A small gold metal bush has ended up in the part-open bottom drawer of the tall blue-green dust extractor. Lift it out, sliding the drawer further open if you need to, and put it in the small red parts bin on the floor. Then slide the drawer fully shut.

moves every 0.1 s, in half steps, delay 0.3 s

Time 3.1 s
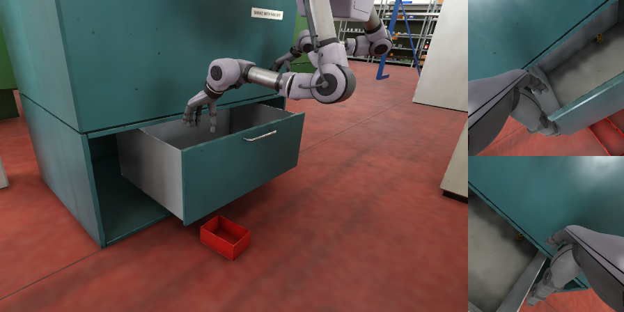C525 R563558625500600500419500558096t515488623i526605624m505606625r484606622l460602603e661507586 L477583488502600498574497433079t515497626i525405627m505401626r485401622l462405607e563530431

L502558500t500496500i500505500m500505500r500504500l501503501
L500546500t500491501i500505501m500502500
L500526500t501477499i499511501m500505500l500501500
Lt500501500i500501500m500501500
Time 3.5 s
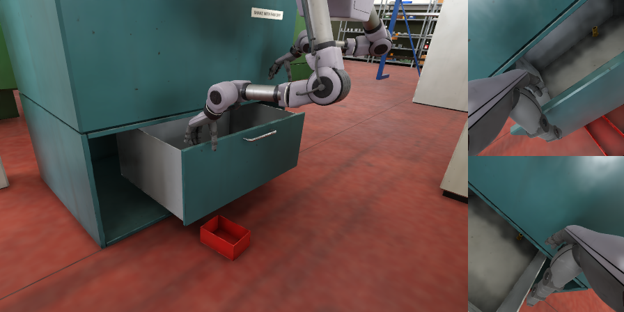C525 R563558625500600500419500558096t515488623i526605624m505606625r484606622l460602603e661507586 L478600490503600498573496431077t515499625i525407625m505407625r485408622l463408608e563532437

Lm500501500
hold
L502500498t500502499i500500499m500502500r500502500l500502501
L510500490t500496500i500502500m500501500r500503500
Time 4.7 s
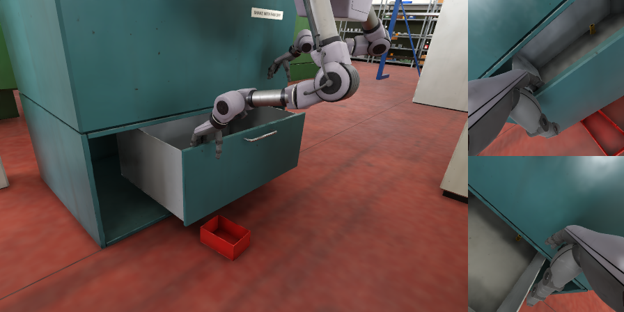C525 R561557627500600500419499558096t515488623i526605624m505606625r484606622l460602603e661507586 L483604484502600498572498431070t515493625i525408625m505407625r485408622l462408608e567529432

L574506432i499509500m500509499r501508500l501506502
L570506436i499509500m500509499r501508500l501506502
L566506440i499509500m500509499r501508500l501506502
L560504444i499510500m500509499r501508500l501506501
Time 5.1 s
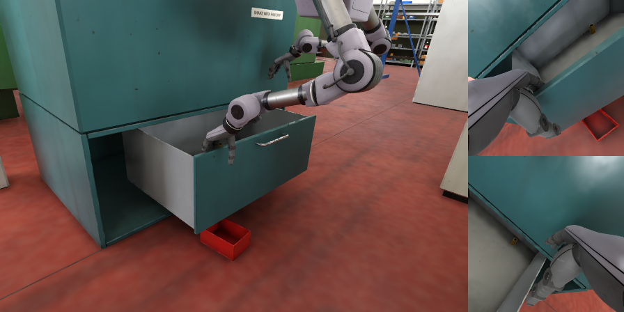C525 R562557626500600500419500558096t515488623i526605624m505606625r484606622l460602603e661507586 L495604473502600498572497431070t515493625i525409625m505409626r485409622l463409608e575521423

L554504450m500509499r501508500
L547506457i499509500m500509499l501506501
L541504463l501507501
L531504473l502508501
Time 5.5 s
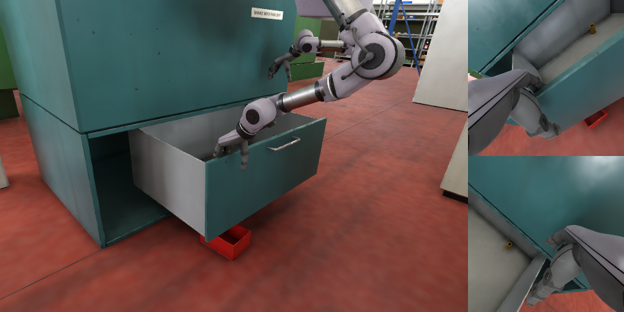C525 R562557626500600500419500558096t515488623i526605624m505606625r484606622l460602603e661507586 L505604463502600498572497431067t515493625i524411625m505411625r486412622l463412609e580511415

Li499508500m500508499
Ll501506501
Lm500506499l501505501
R506502494500498500500t500502501i500499501m500498500r500498500l500499501 L514502488l501504502
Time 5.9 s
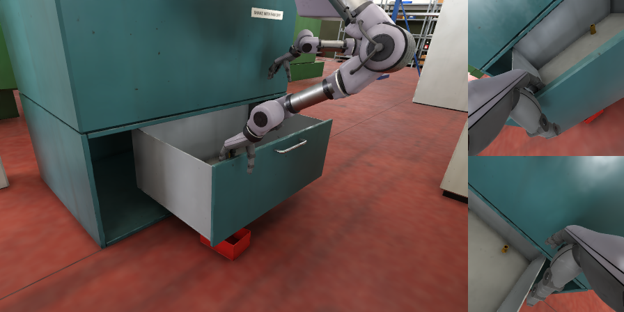C525 R562557626500600500419500558096t515488623i526605624m505606625r484606622l460602603e661507586 L509604459502600498572497431065t515493625i524414625m505414625r486414622l464415609e583507412

R504506492504492500500t500504501i500498501m500499500 L506494496i499506500r500503499
R500510490510484498500t500514503i500493502m500496500r500495500l501497502 L496482506i499505500m500505500
R492514488514478498500t500501500i500498500m500497500r500498500l500499501 L490466510496498498500l500501500
R486516488516474499500t500501500i500497500m500495500r500496500l500498501 L484452511494498496500m500502500r500502500l499496499
R486516490516470499500t500501500m500499500r500496500l501497502 L486440512492500492500i500499500m500498500r500499501l499494498
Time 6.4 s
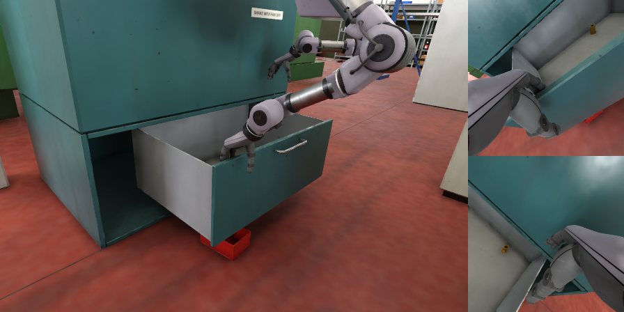C525 R562558626500600502416498555096t515491624i526603625m505605625r484604622l461601604e661507586 L509603460503600498572497431062t515493625i524416625m505416625r486416621l464417611e583507412

R484516491516468499500t500515502i500494502m500496501r501494500l501495502 L492432508492500490500i500499500m500499500r500500501l499497499
R486518492518468499500t500501500i500499500m500499500r500499500l500501500 L504434502490500488500t500496500l501503499
R486518488518468501500t500500499i500497500m500495500r500498500l500501500 L514442492486500486500i500502500m500502500r500503500
R486518488518470501500t500497499i500500499r500496500l500501500 L529472483484500485500t500496500i500503500m500503500r500503500l501504500
